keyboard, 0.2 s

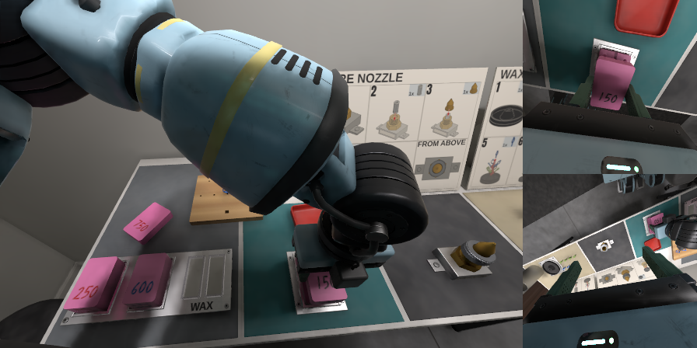R 328 10 54, 0 100 0, -100 0 10, 110. L 101 347 117, 0 100 1, 100 0 7, 54. Base. Head 6 45. Camera 409, 0 71 71, 100 0 0

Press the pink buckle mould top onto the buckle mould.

L> f7 w5 x5
